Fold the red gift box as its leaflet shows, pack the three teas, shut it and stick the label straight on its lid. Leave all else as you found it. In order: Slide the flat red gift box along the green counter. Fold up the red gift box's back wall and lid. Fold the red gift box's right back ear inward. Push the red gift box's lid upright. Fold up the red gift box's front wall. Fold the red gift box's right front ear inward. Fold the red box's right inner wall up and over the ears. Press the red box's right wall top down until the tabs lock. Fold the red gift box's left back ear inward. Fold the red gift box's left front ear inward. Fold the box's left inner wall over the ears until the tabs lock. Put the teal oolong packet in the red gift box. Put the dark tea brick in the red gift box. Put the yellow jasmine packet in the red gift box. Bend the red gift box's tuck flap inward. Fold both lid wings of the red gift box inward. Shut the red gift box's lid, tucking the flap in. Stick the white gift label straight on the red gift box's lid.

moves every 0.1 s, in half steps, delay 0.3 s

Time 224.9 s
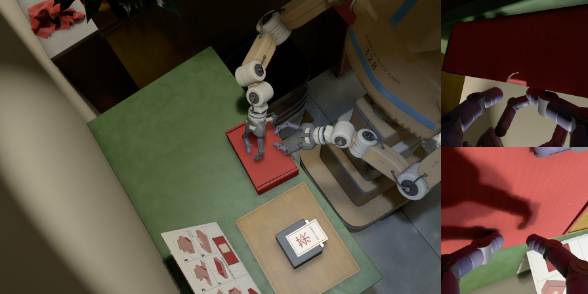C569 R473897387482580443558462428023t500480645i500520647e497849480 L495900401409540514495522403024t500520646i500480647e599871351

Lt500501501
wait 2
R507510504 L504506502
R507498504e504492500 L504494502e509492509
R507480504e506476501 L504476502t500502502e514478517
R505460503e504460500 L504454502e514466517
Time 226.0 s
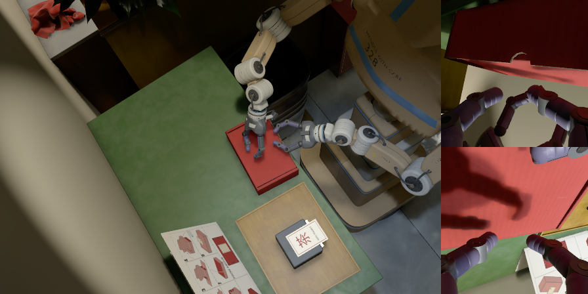C569 R473892388483581444558462428030t500474648i500520647e498844480 L495894401410541514495522403025t500522647i500480647e602867353

R503480499e504474500 L503480499e507474513
Le504490509
hold
hold
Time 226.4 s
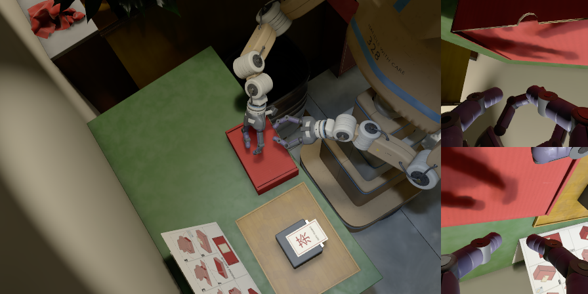C569 R473883388483581443557461428025t500479647i500520647e498835480 L495885401410540514495522403024t500521646i500480647e604860356

hold
R494496515501508498500t500505500i500496500 L526500455477508506500t500501500i500499500
R488496530502514496500t500506500i500494500 L551506409451514510500
R489498533503514495500t500506500 L561508392444518511500
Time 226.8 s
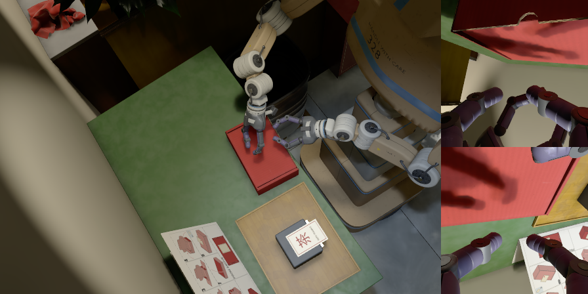C569 R473883388483581444557462428025t500479647i500520647e499834480 L495885401410541514495522403024t500521646i500480647e605859357

R489498533503514495500t500506500i500494500 L561508392442518510500
R486498534503516495500t500506500i500494500 L560508394441518512500
R486498534503516495500t500506500i500494500 L557508394443518513500
R485498535504516493500t500506500i500494500 L558508393442518510500
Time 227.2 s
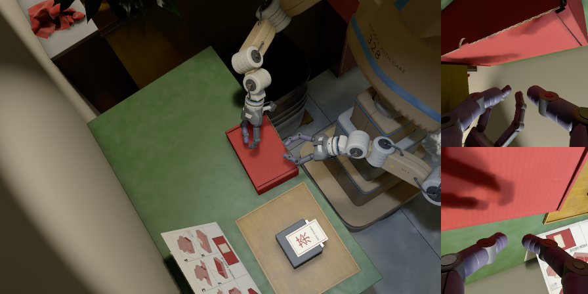C569 R471883393481582446551461423015t500484647i500516647e498834483 L503886385409539511486493401026t500521646i500479647e613857343

R485498535504516493500t500505500i500494500 L560508394442518510500
R486498534505514496500t500505498i500494497 L559510395444516511500
R485498535505514496500t500515492i500478488 L559510395443516513500
R484498534503516495500t500519489i500473484 L557510394441518512500
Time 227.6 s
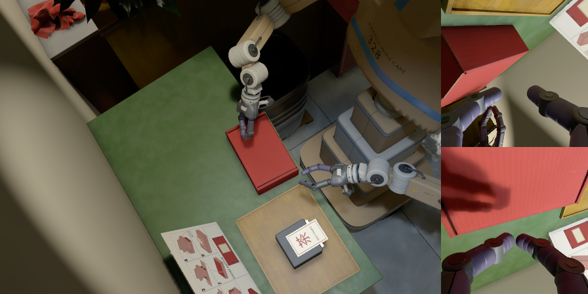C569 R467884400478584450539461417001t500492647i500509647e498834486 L516889362407536507475451417026t500522646i500479647e626848325

R485498535503516495500t500512495i500483492 L557508394442518510500e532454465
R485498535503514495500t500504498i500493497e491488513 L559508395444516511500e527460471
R486498534503514495500t500502499i500496499e488482514 L554506400446516512500
R493498521502510496500i500496498e491486509 L535504439465510506500
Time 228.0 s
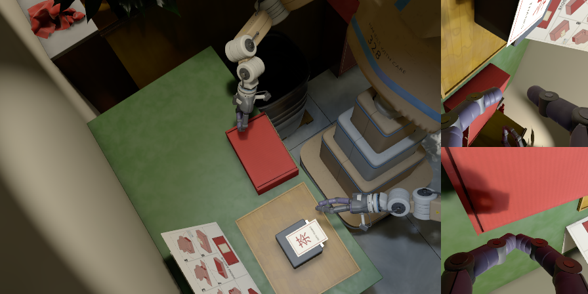C569 R463884408476586456526462411000t500495645i500506646e497833489 L530891335405530505471416454026t500522646i500479647e637838315

R498498508 L512500482
R500498504t500503498
hold
L500496504
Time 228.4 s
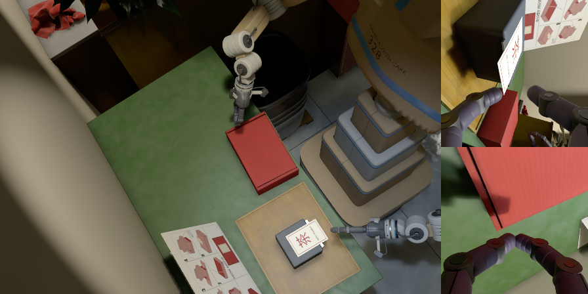C569 R461884413475588459518463409000t500494646i500507647e495830492 L539893318404526505473405485026t500522646i500479647e642831310

Ri500496498
R501498503t500502499
R498498504
hold
hold
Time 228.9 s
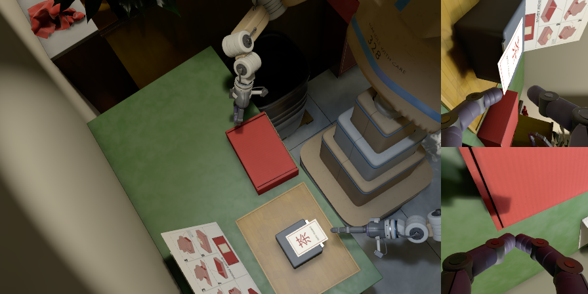C569 R461884414475588459518463409000t500494646i500507646e495830492 L539893318404526505473405485026t500522646i500479647e642831310

hold
L482514504
L463528505
L461524504
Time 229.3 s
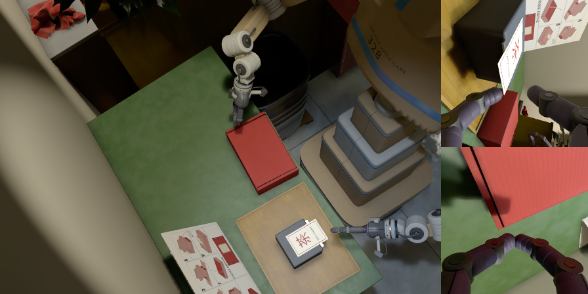C569 R460884414475588459518463409000t500493646i500507646e495830492 L539893318404526505473405485026t500522646i500479647e642831310

Ri500497499 L466516504500500500500
L472512505
L477508506
L487502502
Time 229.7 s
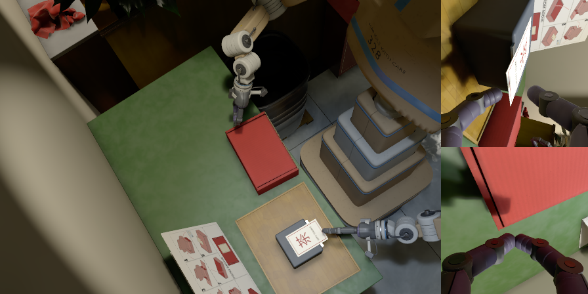C569 R460884414475588459518463409000t500493646i500507646e495830492 L532898319404526505474405485026t500522646i500479647e636836313

hold
L501496503
hold
hold
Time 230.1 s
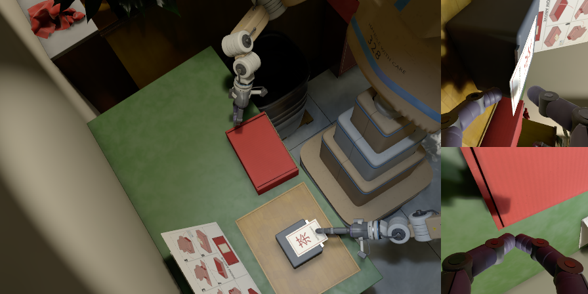C569 R460884414475588459518463409000t500493646i500507646e495830492 L528900319404526505473405485026t500522646i500479647e632839315

hold
hold
L499496502
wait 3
Lt500494500i500505500
hold
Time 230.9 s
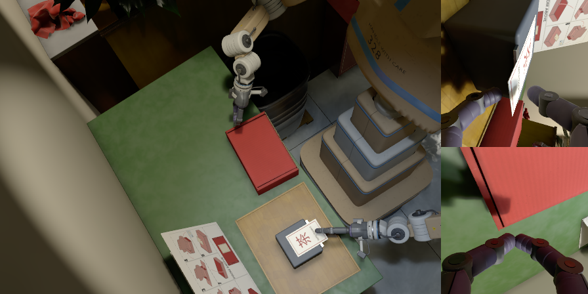C569 R460884414475588459518463409000t500493646i500507646e495830492 L527900319404526505473405485026t500522646i500479647e632839315

Lt500494500i500505500
Lt500494500i500506500
Lt500495500i500505500
Lt500494500i500506500
Lt500494500i500506500
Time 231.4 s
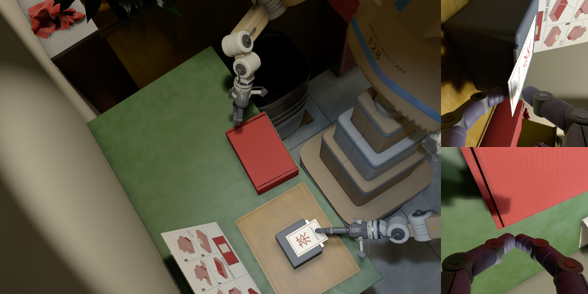C569 R460884414475588459518463409000t500493646i500507646e495830492 L527900319404526505473405485015t500515646i500484647e632839315

Lt500495500i500506500
Lt500496500i500506500
Lt500497498i500505497
Lt500492496i500512494
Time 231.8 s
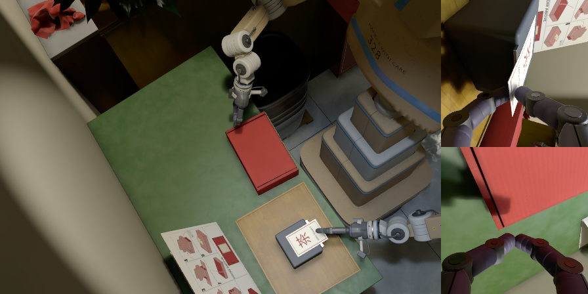C569 R460884414475588459518463409000t500493646i500507646e495830492 L527900319404526505473405485000t500508646i500491647e632839315

Lt500487493i500518490
L502492501i500518490
L500482500t500487493i500519490
L496474498i500518491
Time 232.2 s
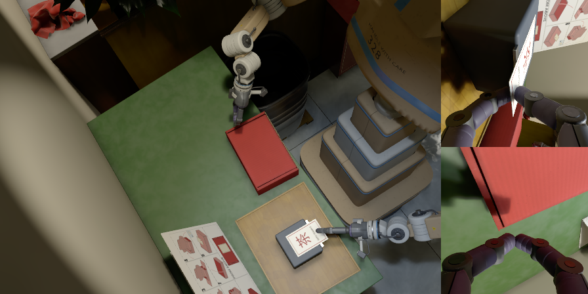C569 R460884414475588459518463409000t500493646i500507646e495830492 L527900319404526505473405485000t500507646i500492647e632839315

L495468497t500488494
L493464496
L489460494
L488456493
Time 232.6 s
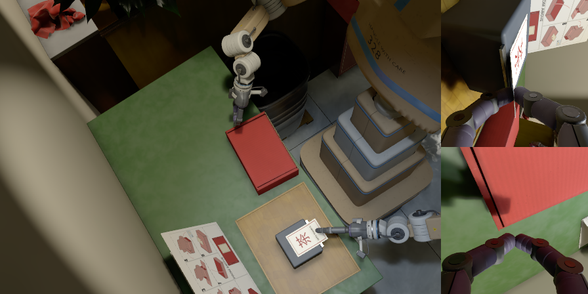C569 R460884414475588459518463409000t500493646i500507646e495830492 L526896319404526505473405485000t500505645i500494646e632837313

L489452494t500492496i500511495
L488450493t500495498i500507498
L488446493
L490456497500502500500i500507497
